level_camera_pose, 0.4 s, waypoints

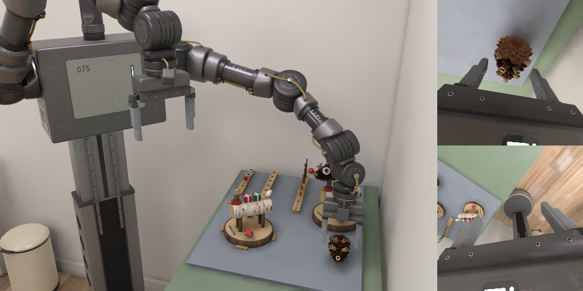R -122 309 843, 0 100 0, -86 0 -51, 110. L 339 724 1007, -7 98 -20, 95 0 -31, 80. Base. Camera 1662, -1 38 92, 100 2 0
R470577461500600500414500449110 L585681502493598480595500469080 B500500500

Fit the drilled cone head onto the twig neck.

L585688502493598480595500468080
